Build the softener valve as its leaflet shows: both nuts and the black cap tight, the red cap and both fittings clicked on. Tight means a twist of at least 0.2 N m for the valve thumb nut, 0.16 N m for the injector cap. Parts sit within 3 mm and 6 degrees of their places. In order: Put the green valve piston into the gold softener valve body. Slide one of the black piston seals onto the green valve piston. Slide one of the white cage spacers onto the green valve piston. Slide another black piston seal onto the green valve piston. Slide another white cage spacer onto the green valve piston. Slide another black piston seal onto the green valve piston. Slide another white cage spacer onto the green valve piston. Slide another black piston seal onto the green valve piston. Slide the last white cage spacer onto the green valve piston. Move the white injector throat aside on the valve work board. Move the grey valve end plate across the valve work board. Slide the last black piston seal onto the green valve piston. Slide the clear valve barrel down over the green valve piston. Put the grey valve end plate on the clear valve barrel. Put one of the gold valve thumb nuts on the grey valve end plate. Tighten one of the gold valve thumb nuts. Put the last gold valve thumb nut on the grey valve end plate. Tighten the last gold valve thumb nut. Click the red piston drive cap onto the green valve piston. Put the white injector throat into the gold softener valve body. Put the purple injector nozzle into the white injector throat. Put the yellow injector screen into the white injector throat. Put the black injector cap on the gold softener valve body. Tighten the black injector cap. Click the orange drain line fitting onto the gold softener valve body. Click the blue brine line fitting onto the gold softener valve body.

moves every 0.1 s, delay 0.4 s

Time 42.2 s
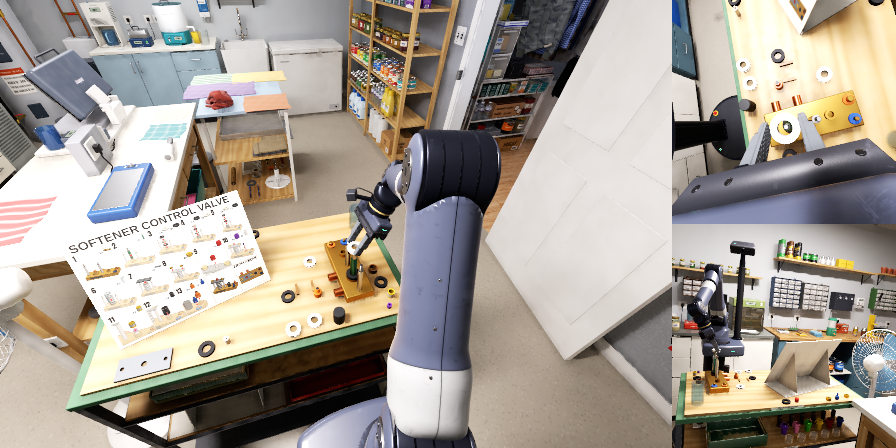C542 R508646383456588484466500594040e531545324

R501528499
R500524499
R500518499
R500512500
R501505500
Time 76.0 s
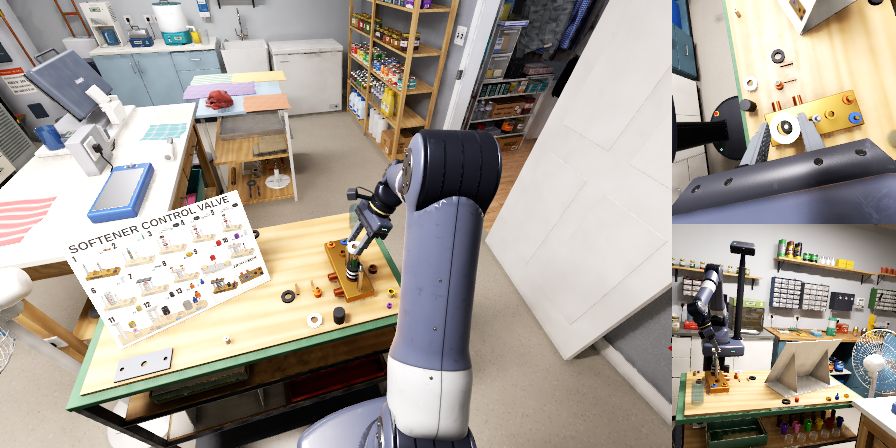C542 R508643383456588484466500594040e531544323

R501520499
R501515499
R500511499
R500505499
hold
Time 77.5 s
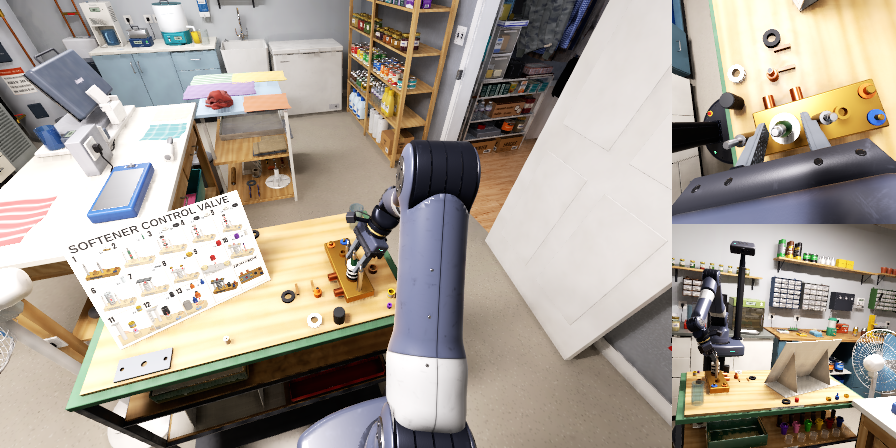C542 R508661383456588484466500594048e532550330

R485475495
R462488489
R453502486
R451512485
R452518485
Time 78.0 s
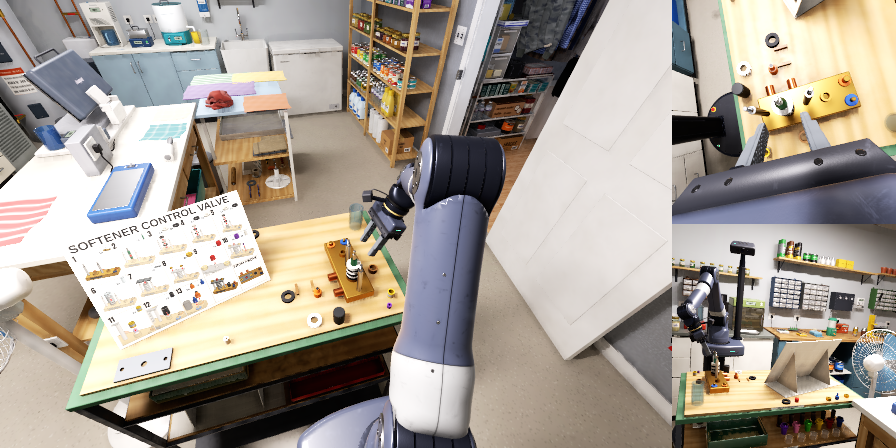C542 R517644386456588484467500594053e534545324

R455523486
R456527486
R459530487
R460532488
R461534487
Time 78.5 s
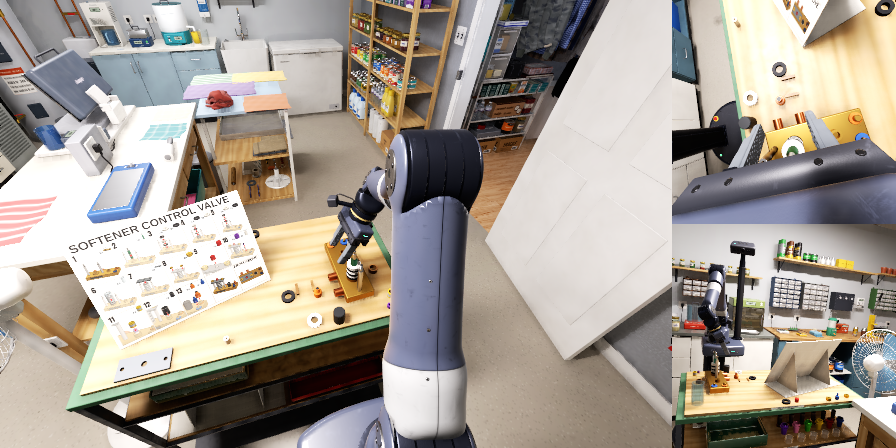C542 R491648378456588484466500594060e522544322

R462534488
R467531490
R473527492
R484517495
R494507497
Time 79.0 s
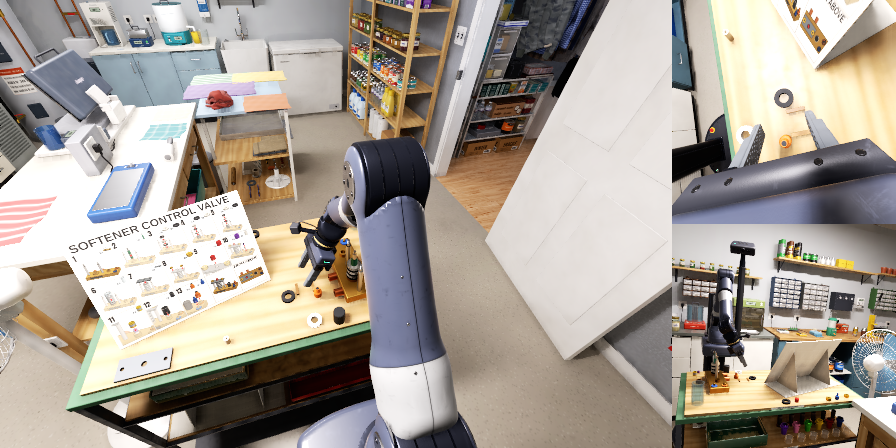C542 R469666371456588484466501594060e510551328

hold
hold
hold
R501506499
R501513499
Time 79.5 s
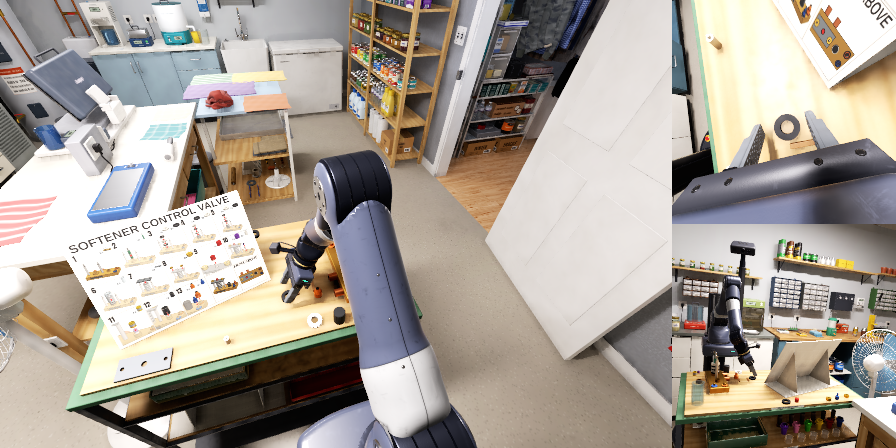C542 R458677368456588484466500594060e504556331

R501514500
R501511500
R501506499
hold
hold
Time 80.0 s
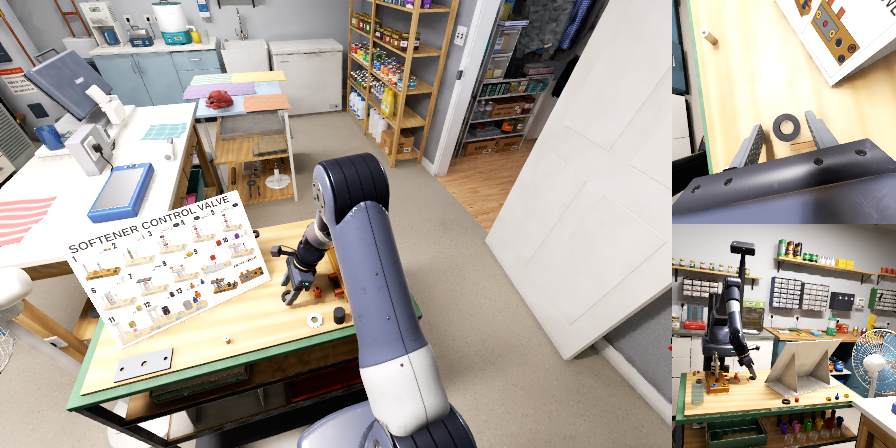C542 R459681368456588484466500594060e503559333

R501499499500500500460
R501499499500500500460
R500499499500500500460
R500499500500500500460
R501499500500500500490
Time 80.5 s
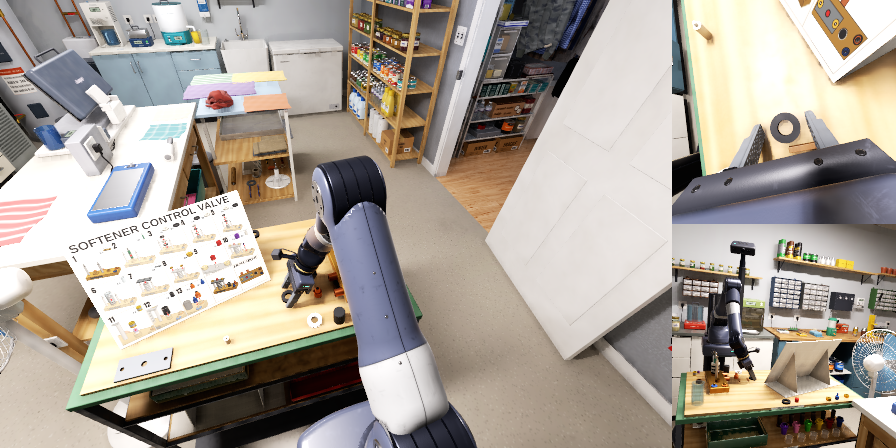C542 R459683368456588484466500594056e502560334

R501499499500500500490
R501499499500500500490
hold
hold
hold
hold
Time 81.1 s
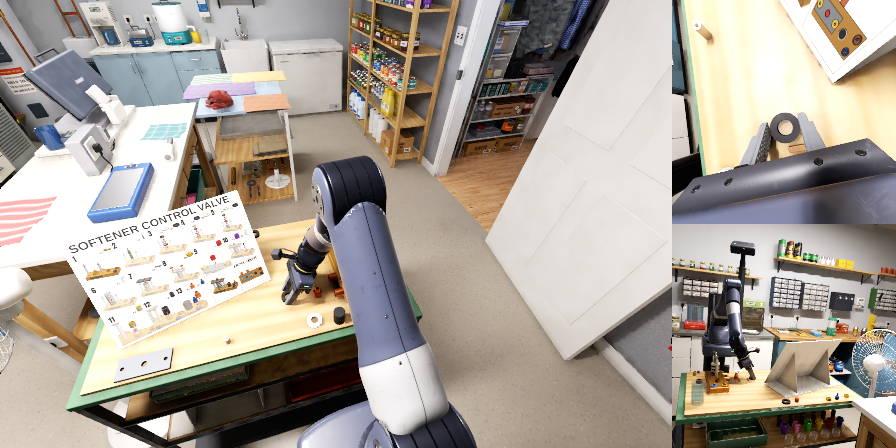C542 R459683368456588484466500594041e502560334

R502485500
R505470500
R515463503
R525462506
R532465508
R536468508
R537471509
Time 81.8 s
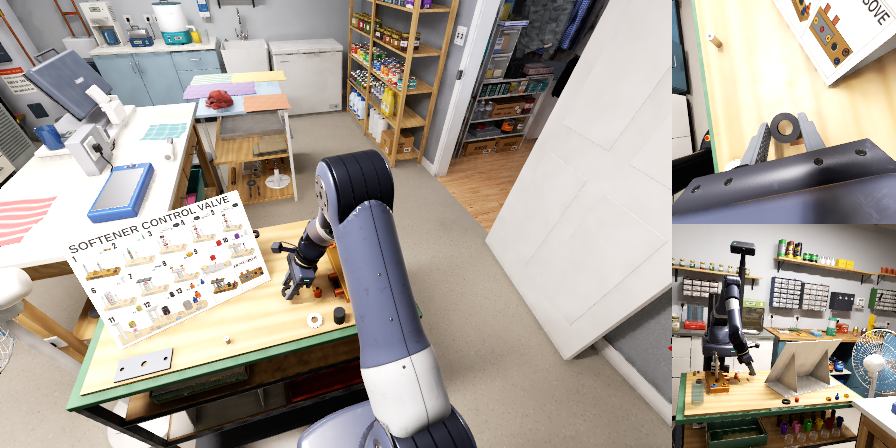C542 R462672369456588484467500594041e506553329

R538471510
R538471510
R537470509
R537471509
R538471510
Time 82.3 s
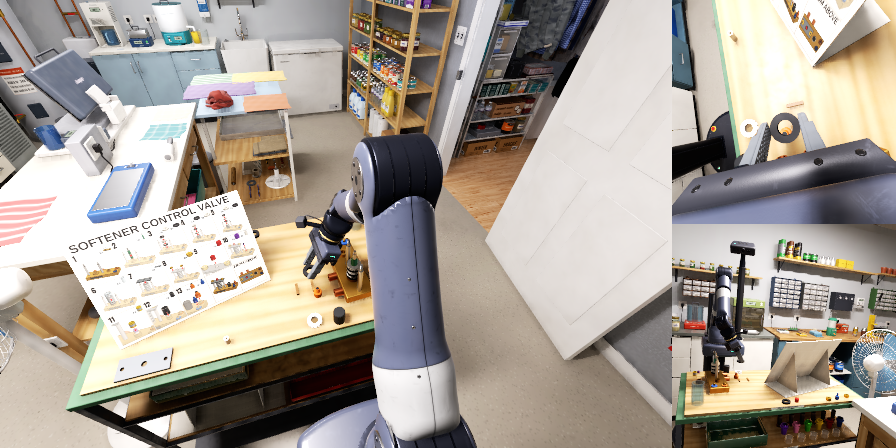C542 R481655375456588484467500594041e519545323

R538476510
R536483509
R524501505
R512516502
R504515501
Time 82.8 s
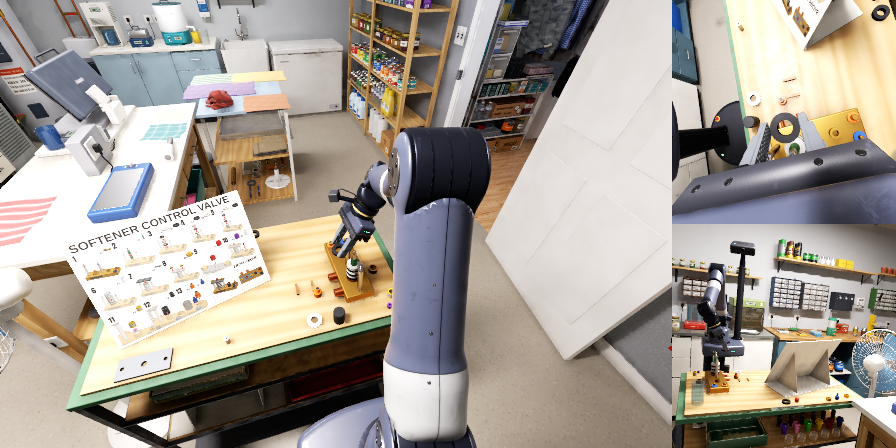C542 R501639381456588484467500594041e528541319

hold
R500499499501500500500
hold
R500502499
R500513499
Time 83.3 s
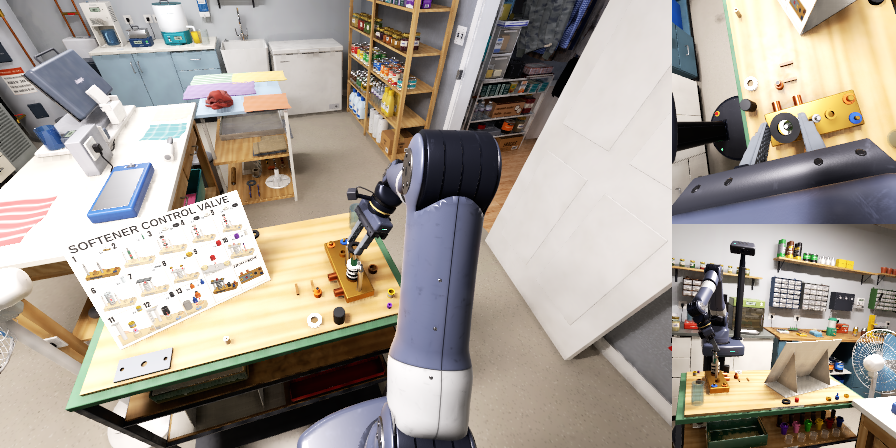C542 R508643383456588484466501594041e531543322

R500524499
R500529500
R500528500
R500523499
R501515499
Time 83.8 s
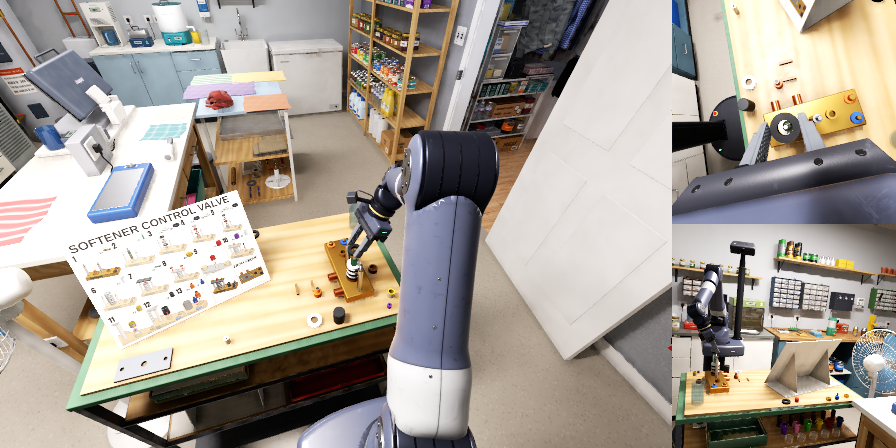C542 R508648383456588484466500594041e531545324

R501506499
hold
hold
R500500499500500500515
R500500499500500500508
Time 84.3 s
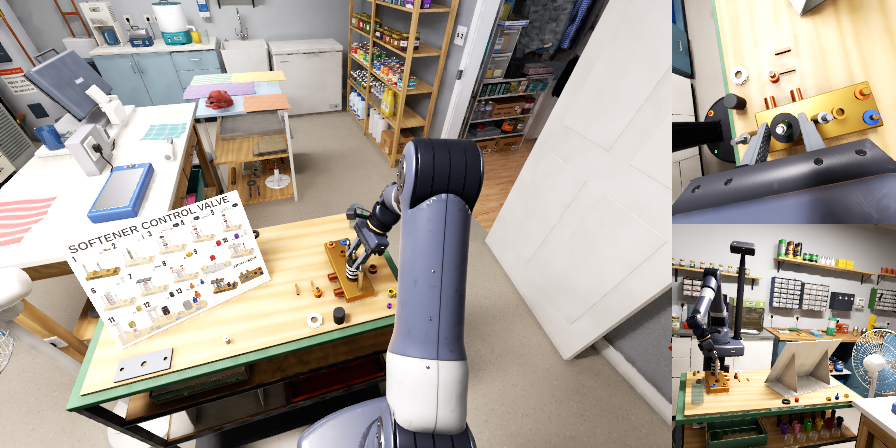C542 R508659383456588484466500594041e532549329

hold
hold
R501496499
R507484502
R515470504
R519459504
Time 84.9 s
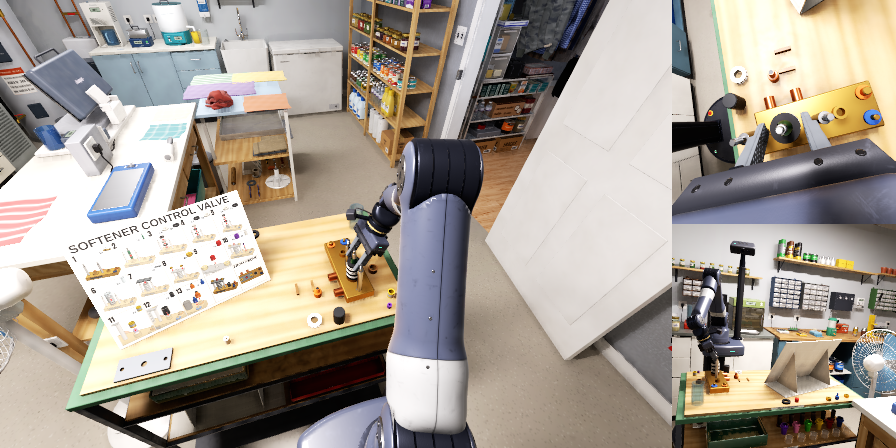C542 R508659383456588484466500594049e532550329

R516456502500500500511
R498471487
R477490471
R467508465
R466518465
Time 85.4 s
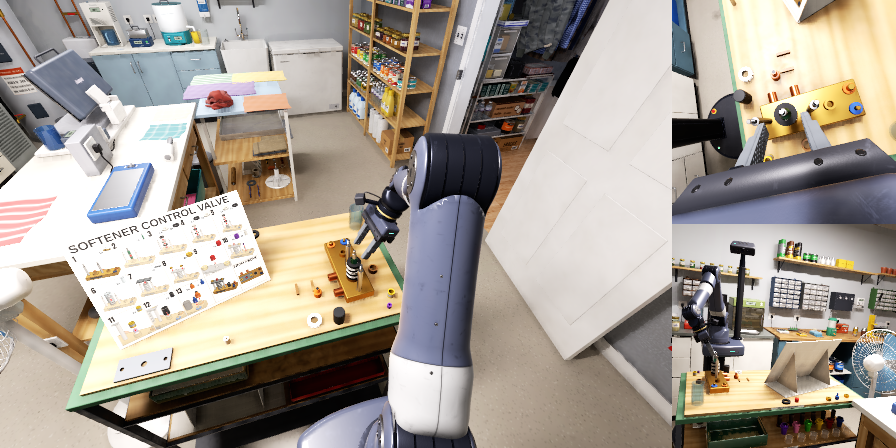C542 R515643385456588485467500594055e534544323

R467526467
R470530470
R471535472
R473538474
R476539475
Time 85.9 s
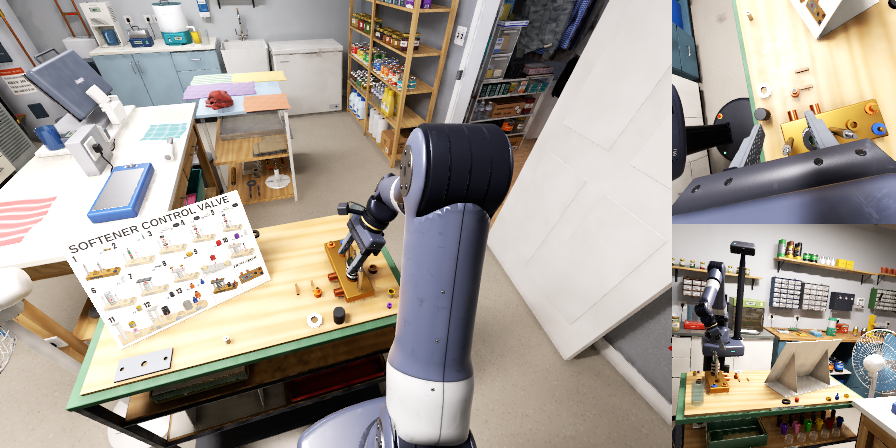C542 R500647367456589484466500594060e527538314

R477539475
R480534480
R486527486
R493515492
hold
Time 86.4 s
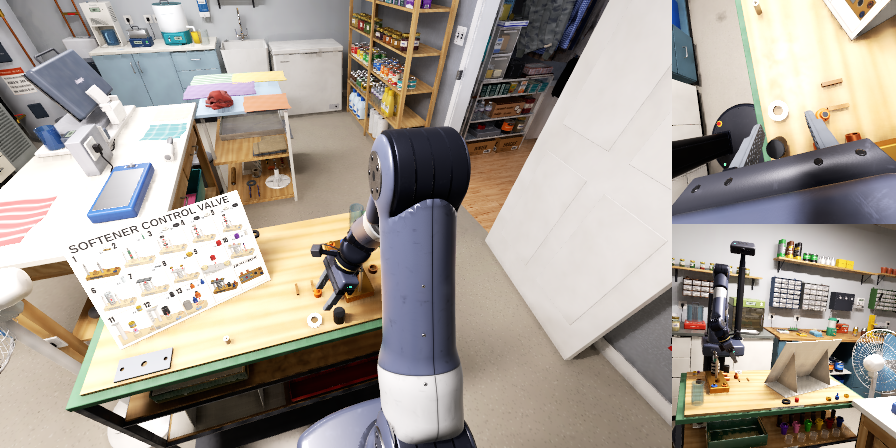C542 R485668353456588484466500594060e519543321

hold
hold
R500506499
R499513499
R498515500
R499513500
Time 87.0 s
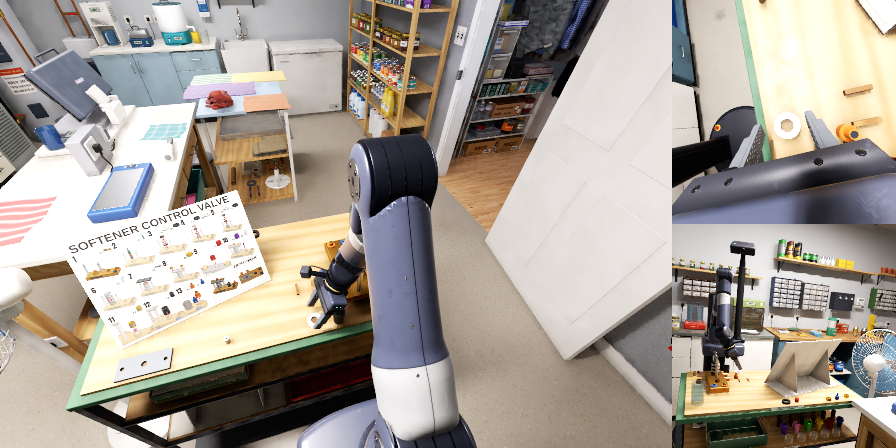C542 R481676349456588484466500594060e515546325

R501507499
hold
hold
R500499499500500500460
R500499499500500500460
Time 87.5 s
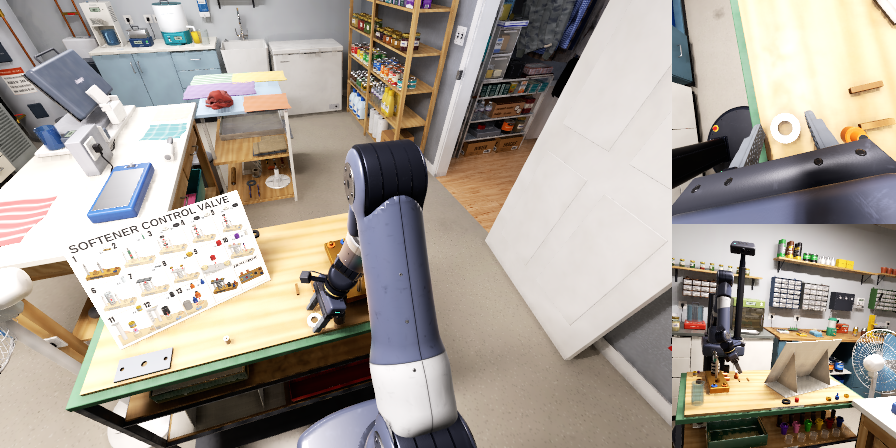C542 R480682349456588484466500594060e514551329

R500500500500499500460
R501500500500500500460
R501500499500500500460
R500500499500500500490
R500500499500500500490
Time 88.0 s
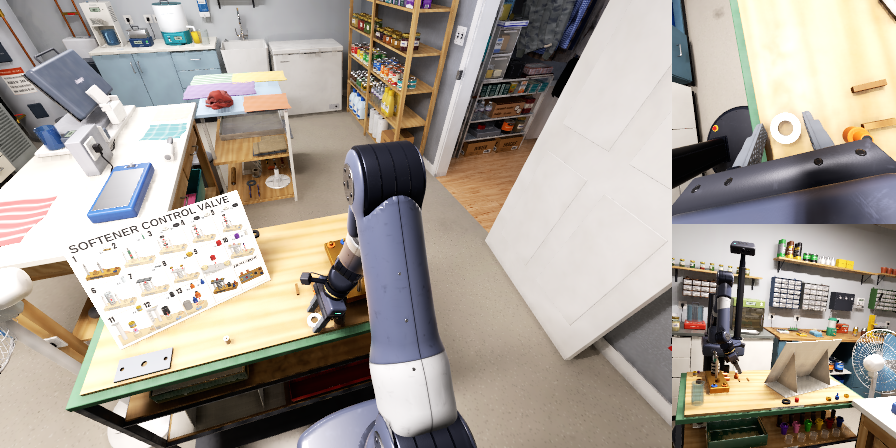C542 R480683349456588484466500594044e514551330

R500500500500500500490
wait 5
R503485503
R507470507
R515463515
R521464522
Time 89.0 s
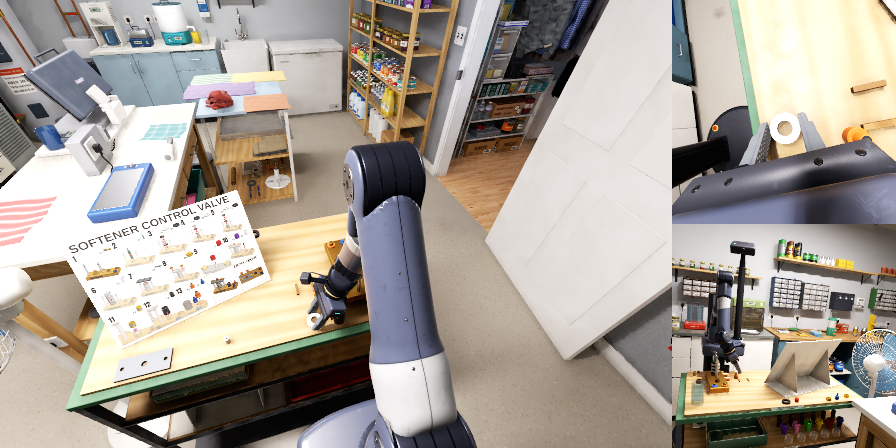C542 R480683349456588484466500594041e514551330

R523463526
R523464526
R524464527
R524464527
R523464527
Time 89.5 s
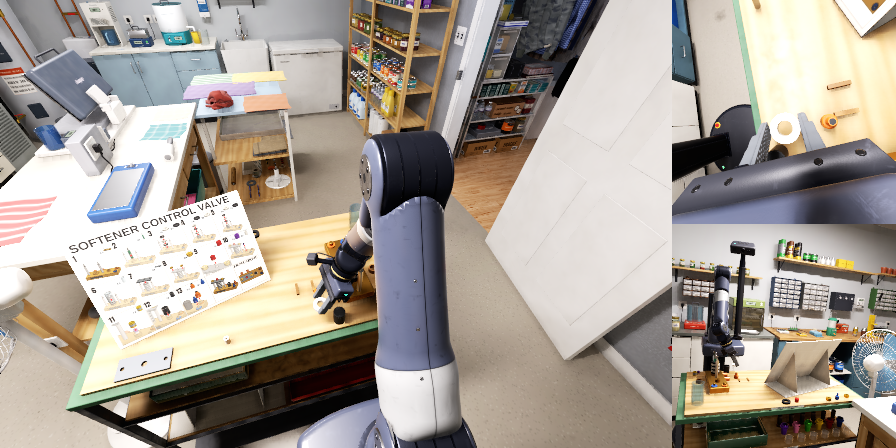C542 R487666357456588484466500594041e521542320

R523464527
R524467527
R523474526
R516495519
R508515509
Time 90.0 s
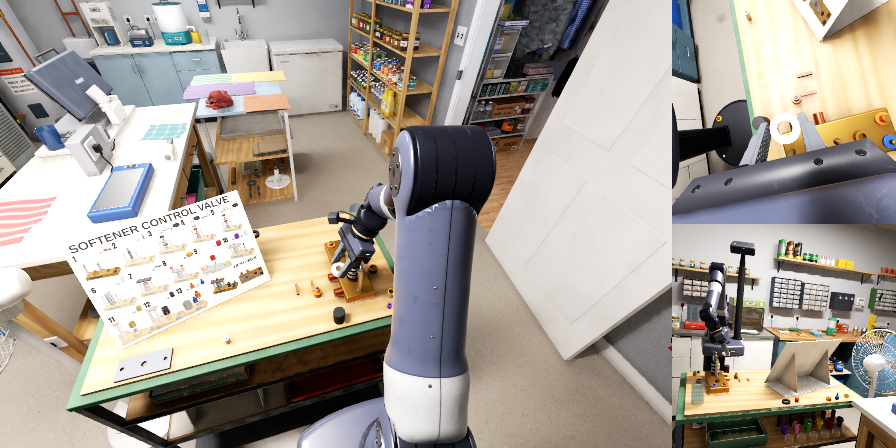C542 R500646372456588484466500594041e528539317

R503515503
hold
hold
hold
hold
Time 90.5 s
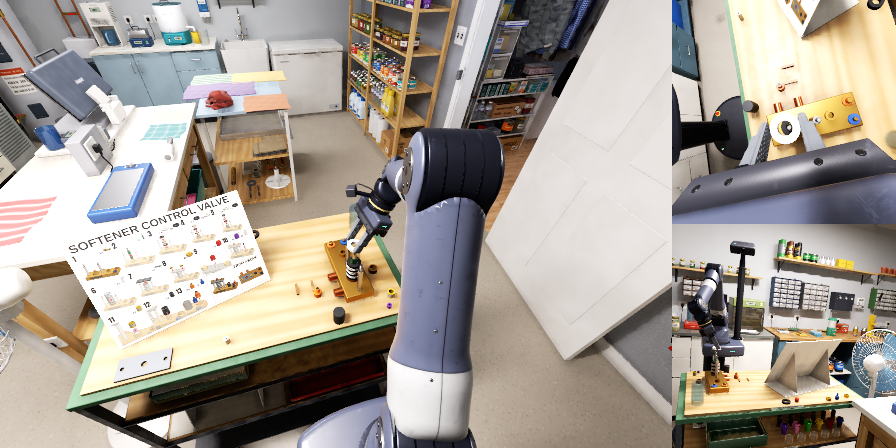C542 R508642382456588484466501594041e531543321

hold
R500511499
R500523499
R500527500
R501524500
R501519499
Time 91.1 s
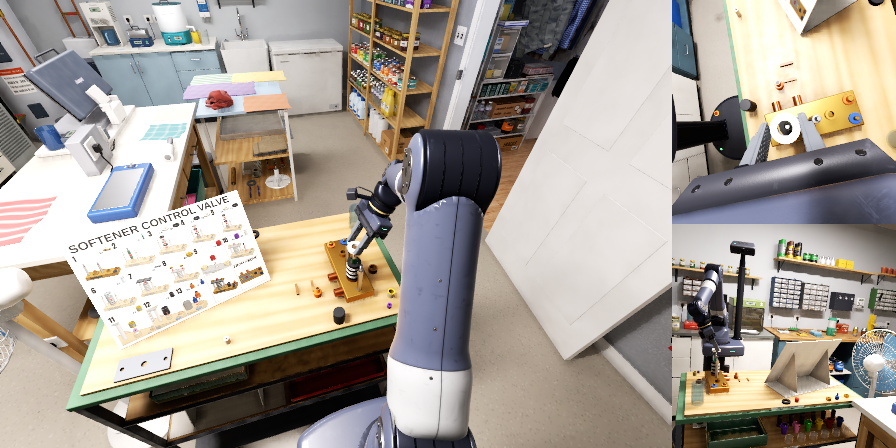C542 R508644383456588484466500594041e531544323

R500513499
R500506499
hold
hold
R501500499500500500514
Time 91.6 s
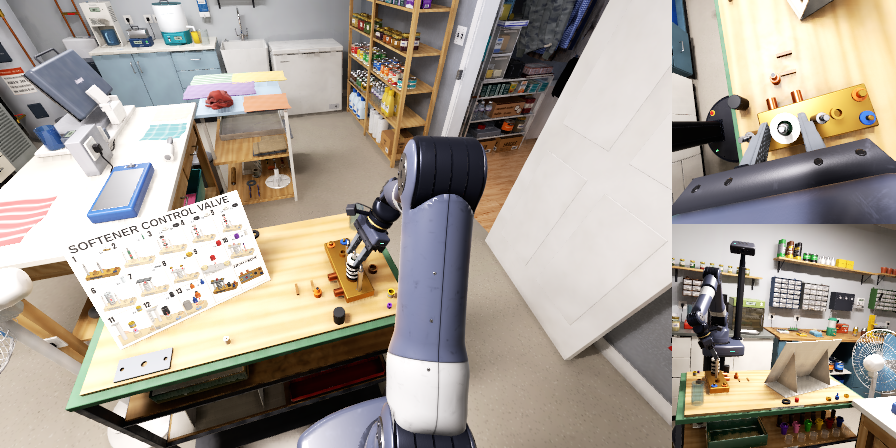C542 R508656383456588484466500594041e531548328

R501500499500500500508
hold
hold
R500490499
R500475499
R500461499
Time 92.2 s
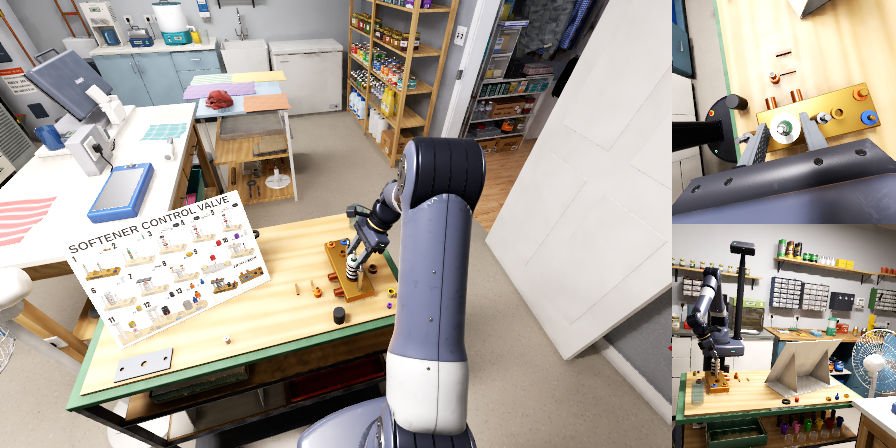C542 R508657383456588484466500594049e532549328

R500452499
R493455495500500500483
R480468488
R468484481
R461503477
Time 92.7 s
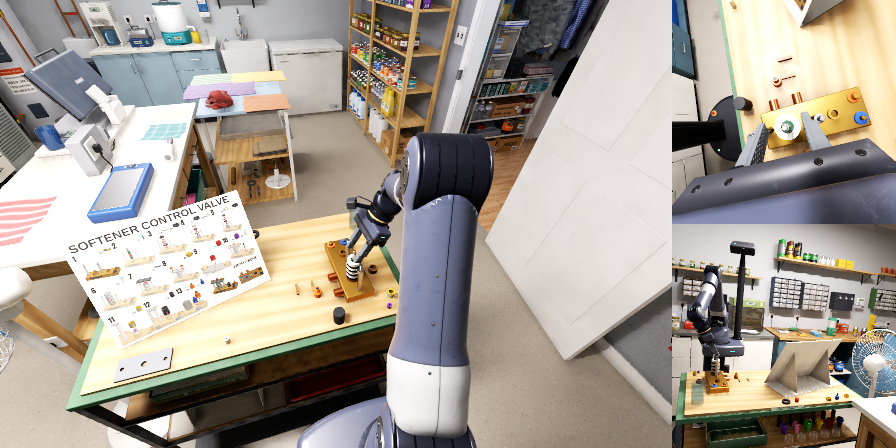C542 R508644383456588484466500594049e531543321

R459516476
R459520476
R459520476
R459520476
R459520476
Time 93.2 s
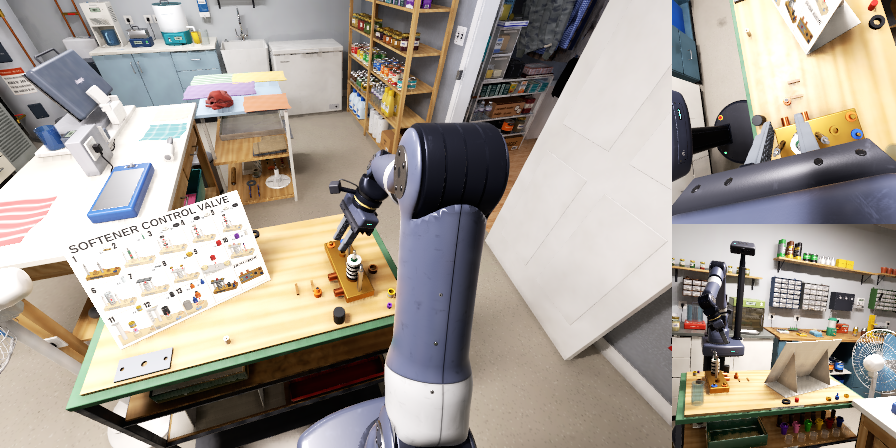C542 R494635374456589484466500594032e524537312

R460520476
R459520475
R459519476
R460519477
R459520476
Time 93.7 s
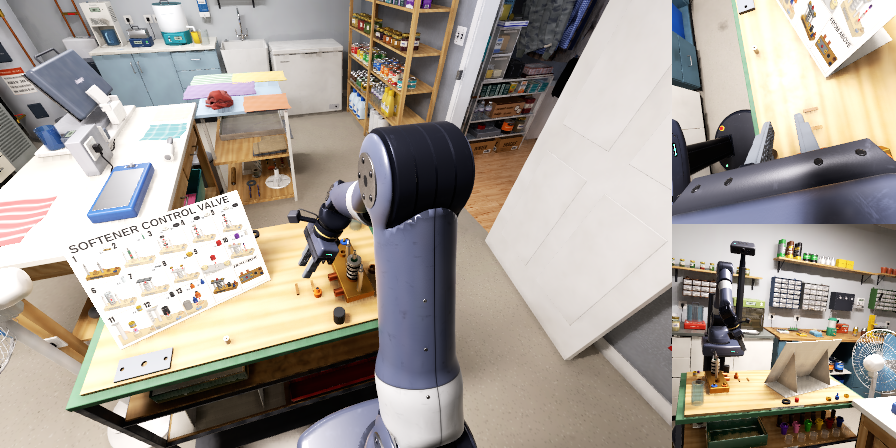C542 R471647361456589484466500594032e514537311

R460519477
R460520476
R460519476
R459519476
R464518479
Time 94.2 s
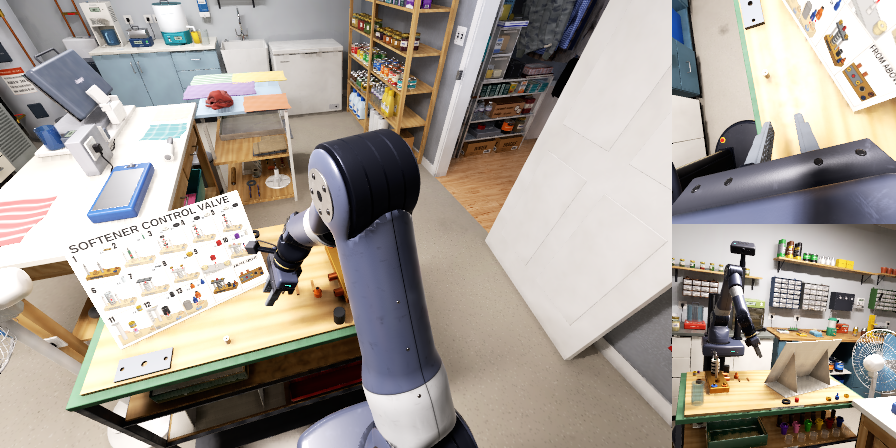C542 R448658347456589484466500594032e501541311

R472516484
R481512490
R493504496
hold
hold
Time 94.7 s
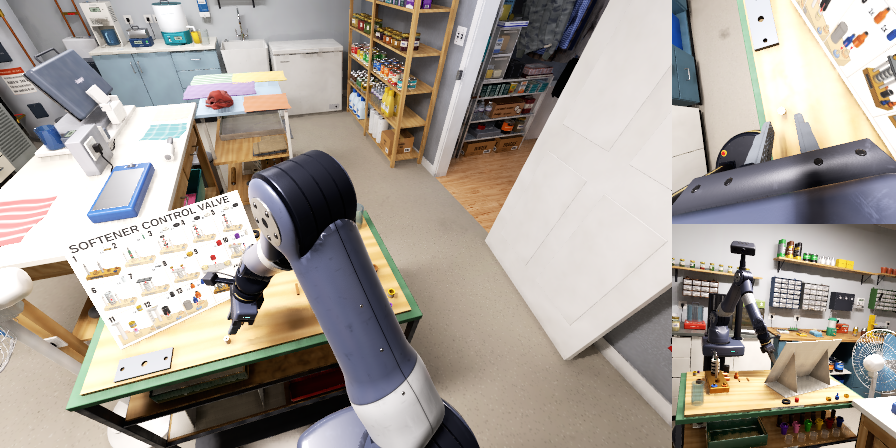C542 R426669334456589484466500594032e485548310

hold
R502508500
R502517499
R502518499
R501514500
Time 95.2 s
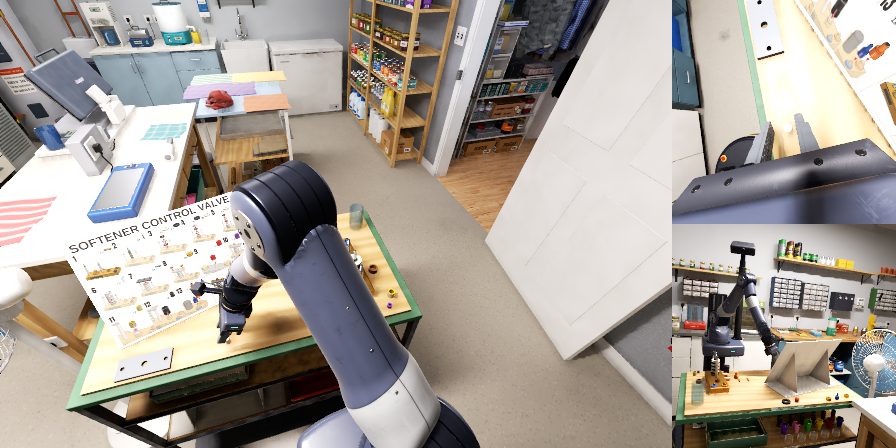C542 R423671332456588484466500594032e484549310

R501508500
hold
hold
R501499499500500500468
hold
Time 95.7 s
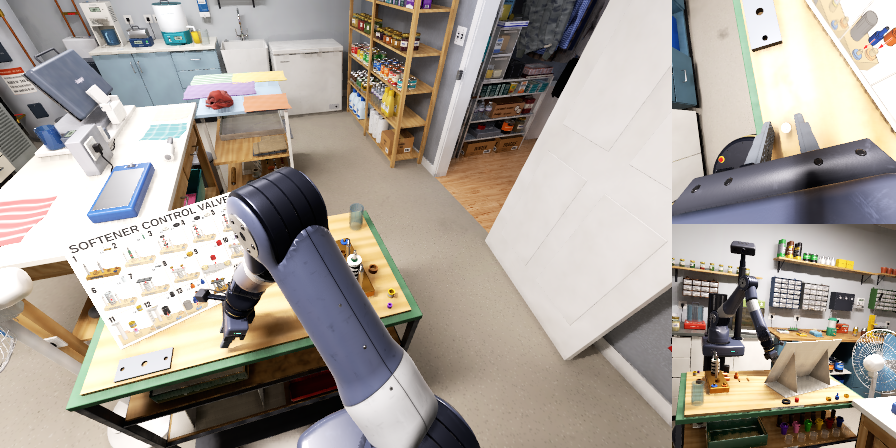C542 R423679332456588484466500594032e480554313

R501499500
hold
hold
hold
hold
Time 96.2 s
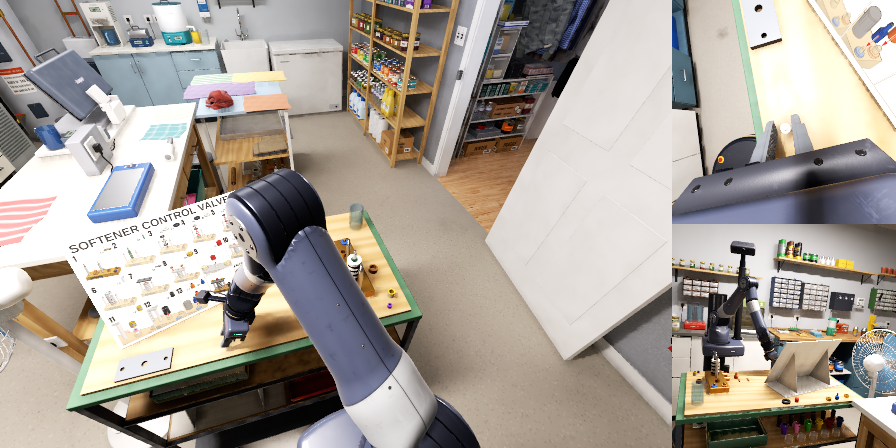C542 R423679332456588484466500594014e480554313

hold
R508489503500502500500
R517481508500504500500
R529487516500508501500
R538499522500511500500
R543503525500512500500
R542505523501511500500
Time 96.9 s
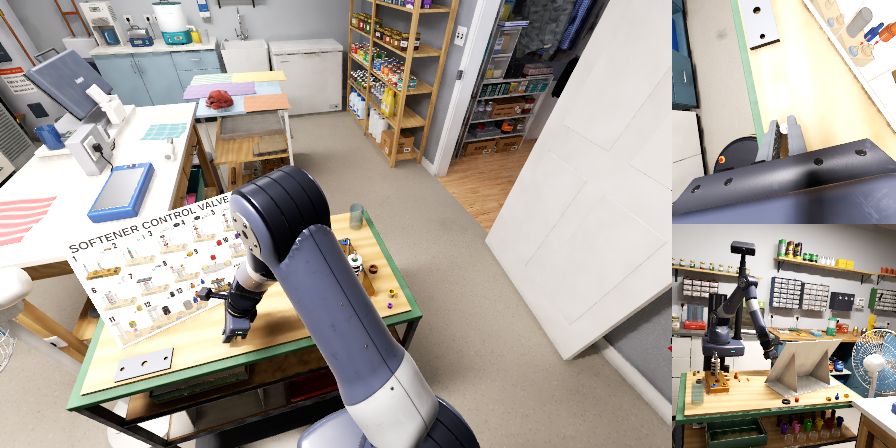C542 R427675334455588485469500595012e484550312

R532509518501509500500
R521512511500506499500
R511508505500503499500
hold
hold
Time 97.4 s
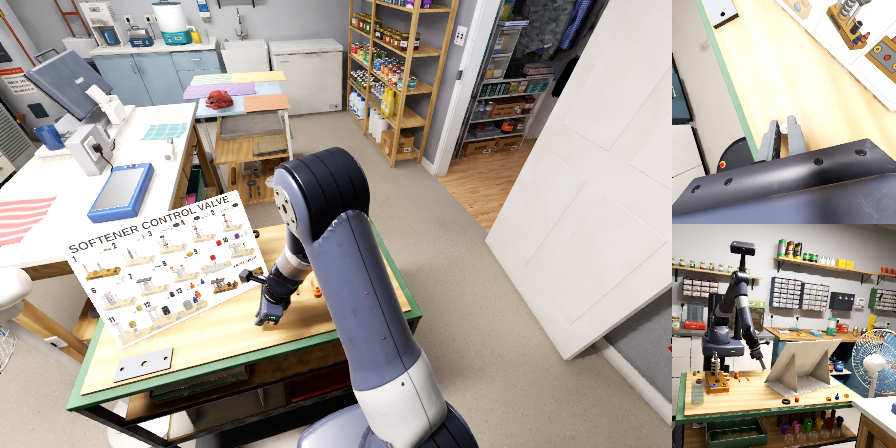C542 R446677347453588495489500599012e495549319

hold
R500500500500500500515
R500500500500500500512
hold
R501499499
R495496497500500501540
